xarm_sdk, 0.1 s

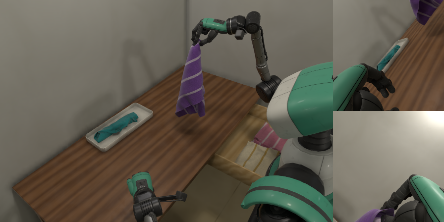R 553 -248 1277, 58 16 -80, 77 20 61, 0, tips 13 34 125, 21 47 124, 7 49 125, -10 43 56, -22 42 51. L 470 220 936, 27 -22 -94, -71 61 -35, 25, tips 15 -27 124, 24 -67 125, 7 -67 125, -10 -41 65, -22 -39 60. Base. Camera 80 603 1708, 47 -63 -62, -82 -57 -4
right.set_servo_cartesian([553.5, -248.3, 1276.5, 142.7, -0.3, 104.9])
right.set_gripper_position(0)
right.move_thumb(12.7, 33.7, 124.9)
right.move_index(20.5, 46.6, 124.3)
right.move_middle(7.0, 49.2, 125.2)
right.move_ring(-10.0, 43.1, 55.9)
right.move_little(-21.9, 42.0, 51.2)
left.set_servo_cartesian([470.3, 220.1, 936.4, -159.6, 0.5, -130.3])
left.set_gripper_position(218)
left.move_thumb(15.2, -27.0, 124.2)
left.move_index(23.7, -66.7, 125.2)
left.move_middle(6.6, -66.6, 125.0)
left.move_ring(-10.2, -40.6, 65.4)
left.move_little(-21.6, -38.8, 59.8)
base.move(0.0, 0.0, 0.0)

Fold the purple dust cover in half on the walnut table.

right.set_servo_cartesian([550.4, -245.1, 1276.2, 142.7, -0.3, 107.9])
right.move_thumb(18.4, 67.0, 110.7)
right.move_index(19.4, 35.5, 119.0)
right.move_middle(5.0, 36.1, 117.8)
right.move_ring(-10.2, 43.3, 55.7)
right.move_little(-21.5, 42.0, 51.2)
left.set_servo_cartesian([473.2, 217.0, 939.0, -159.6, -1.6, -130.3])
left.set_gripper_position(305)
left.move_thumb(15.2, -22.0, 124.2)
left.move_index(23.7, -71.7, 125.2)
left.move_middle(6.6, -71.6, 125.0)
left.move_ring(-10.3, -40.6, 65.3)
left.move_little(-20.9, -38.9, 59.2)
base.move(-0.1, 0.0, 0.0)
